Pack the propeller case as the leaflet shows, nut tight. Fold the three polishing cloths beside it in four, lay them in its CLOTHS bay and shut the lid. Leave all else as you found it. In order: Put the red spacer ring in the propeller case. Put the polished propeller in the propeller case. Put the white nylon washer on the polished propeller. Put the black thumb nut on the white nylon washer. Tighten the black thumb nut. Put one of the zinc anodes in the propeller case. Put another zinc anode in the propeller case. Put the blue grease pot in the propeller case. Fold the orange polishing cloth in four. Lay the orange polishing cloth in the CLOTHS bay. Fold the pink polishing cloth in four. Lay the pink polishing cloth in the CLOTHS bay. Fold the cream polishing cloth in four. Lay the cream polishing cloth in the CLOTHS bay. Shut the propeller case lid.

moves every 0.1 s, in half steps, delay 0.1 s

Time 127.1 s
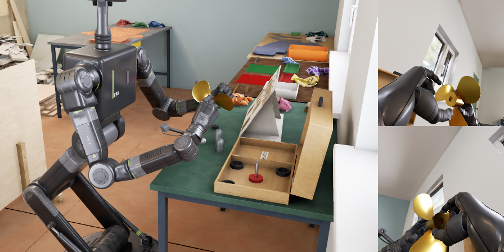C521 R520624622529500596536407489019t514523625i514570625m506545562r490543556l478542551e429676581 L527624646468502405436573523039t515490624i515416625m506457574r490460566l478461560e472669741

L497498497508500520500
L496498495508500520500e515470537
L498496494508502520500
Rt505538485 L498498494508502520500
L498498494508500520500
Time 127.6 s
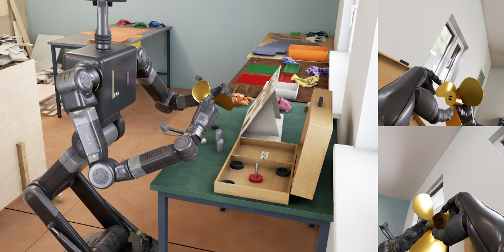C521 R520624622529500596536407489019t514523625i514570625m506545562r490543556l478542551e429676581 L527624645467502406425560528039t515490624i515416625m506457574r490460566l478461560e475662750

L496498495508500520500
L496498495507500523500
L499498496507500523500
L498498494508500520500
L498498494508502520500e520458522
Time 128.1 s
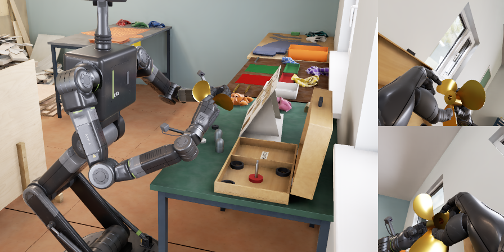C521 R520624622529500596536407489020t515523625i514570625m506545562r490543556l478542551e429676581 L527624644466502406414541532039t515490624i515416625m506457574r490460566l478461560e479654757

L496496495508502520500
L496496495508502520500
L496498495508500520500
L498498494508500520500
L498498494508500520500
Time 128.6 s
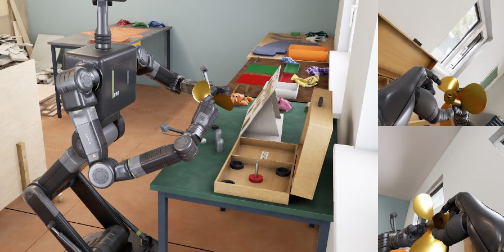C521 R520624622529500596536407489020t515523625i514570625m506545562r490543556l478542551e429676581 L527624643464502407410524535039t515490624i515416625m506457574r490460566l478461560e485642763

L498498494509502522500
L496498495509502522500
L496498495508500520500
L496498495508500520500
R496496500 L496498495508500520500
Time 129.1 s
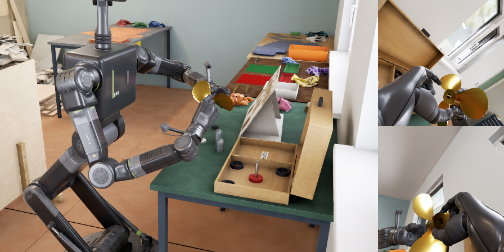C521 R520624622529500596536407489020t515523625i514570625m506545562r490543556l478542551e429676581 L527624642464501407407502537039t515490624i515416625m506457574r490460566l478461560e491628766

L498496494508502520500
L498498494508502520500
L498498494509502522500
L496498495508500520500
L496498495508500520500
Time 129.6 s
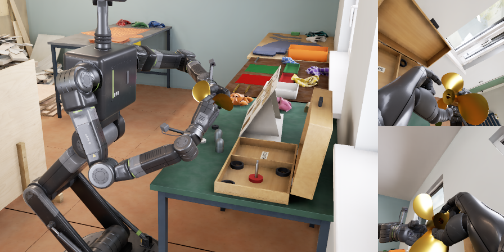C521 R520624622529500596536407489020t515523625i514570625m506545562r490543556l478542551e428676581 L527625641462500407409483537039t515490624i515416625m506457574r490460566l478461560e496614767

L496498495508500520500
L496498495509502522500
L496498495508502520500
L498498494508500520500
L498498494508500520500
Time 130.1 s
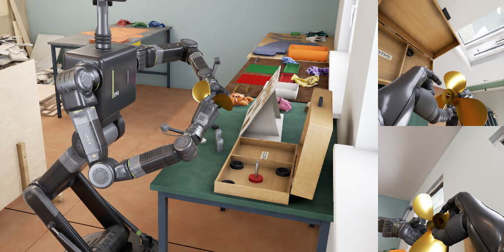C521 R520624622529500596536407489020t515523625i515570625m506545562r490543556l478542551e428676581 L527624640462499408414463536039t515490624i515416625m506457574r490460566l478461560e499602765

L498498494508502520500e510460487
Rt506539485i506469488 L496498495508502520500e508464488
L495498493509502522500e508468488
L495498493508500520500e507480491
L498498494507500519500e504488494
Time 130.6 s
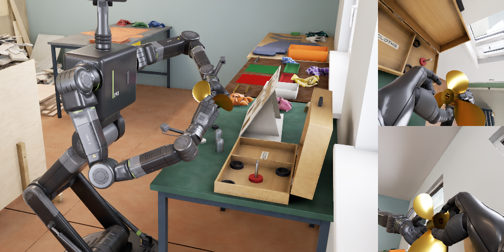C521 R520624622529500596536407489020t516523625i514570625m506545562r490543556l478542551e429676581 L526624639461498408423446533039t515490624i515416625m506457574r490460566l478461560e501592762

L496496495506500515500
L497498497505502513500e503494497
L497496497
L497498499501500504500
hold
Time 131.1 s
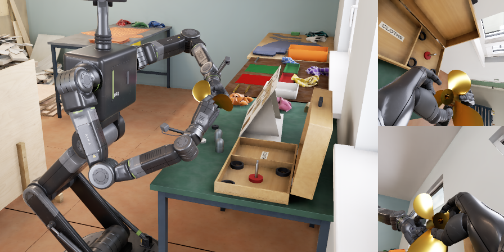C521 R520624622529500596536407489020t516523625i514570625m506545562r490543556l478542551e429676581 L526625638461498408430435531039t515490624i515416625m506457574r490460566l478461560e502590761

hold
hold
hold
L496498495499502498500
Rt503539485 L495498493497502497500
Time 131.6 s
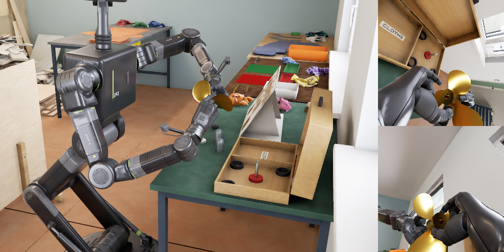C521 R520624622529500596536407489020t516523625i514570625m506545562r490543556l478542551e429676581 L526625638461498408431435531039t515490624i515416625m506457574r490460566l478461560e502590761

L496498491497504497500
L496500489496504495500
L495498487497504497500
L491498488497502499500
L492496490
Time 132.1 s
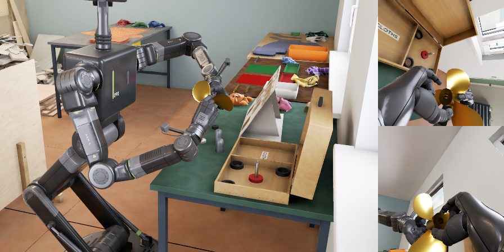C521 R520624622529500596536407489020t515523625i514570625m506545562r490543556l478542551e429676581 L526625636458496409430437535039t515490624i515416625m506457574r490460566l478461560e504594760

L491498488
L491496488
L491498488
L492498490
L494498490
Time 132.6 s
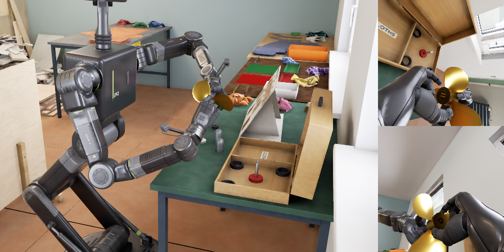C521 R520624622529500596536407489020t515523625i514570625m506545562r490543556l478542551e429676581 L525625633458496409430437535039t515490624i515416625m506457574r490460566l478461560e505593758

L494496490
L492496490
L493496492
L493498494
hold
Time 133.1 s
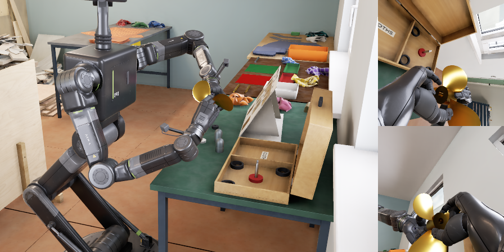C521 R520624622529500596536407489020t515523625i514570625m506545562r490543556l478542551e429676581 L524625631458496409430437535039t515490624i515416625m506457574r490460566l478461560e506591756

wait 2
Lt500494500i500505500
hold
Li500505500
L497496499t500496500i500505500
Lt500497500i500505500
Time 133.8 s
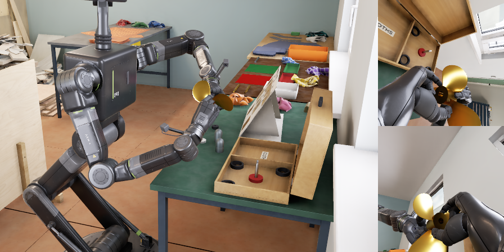C521 R520624622529500596536407489020t515523625i514570625m506545562r490543556l478542551e429676581 L524625631458496409430437535032t515486624i515420625m506457574r490460566l478461560e507591755

Lt500497500i500505500
Lt500496500i500505500
Li500505500
Lt500496500i500505500
Lt500496500i500501500
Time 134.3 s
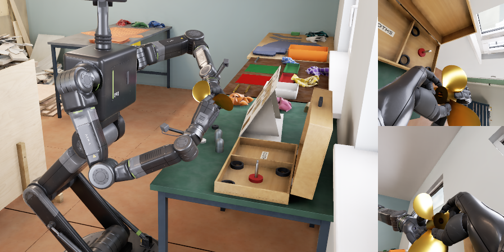C521 R520624622529500596536407489020t515523625i515570625m506545562r490543556l478542551e429676581 L524625631458496409430437535023t515481624i515427626m506457574r490460566l478461560e507591755

Lt500495499i500507498l501500499
Lt501482496i502520495m500500497r500500497l501500498
Lt502471491i504531489l501500497
Lt503468489i505533487m500500497r500500497
Lt503467489i505533487m500500497r500500497l501500497
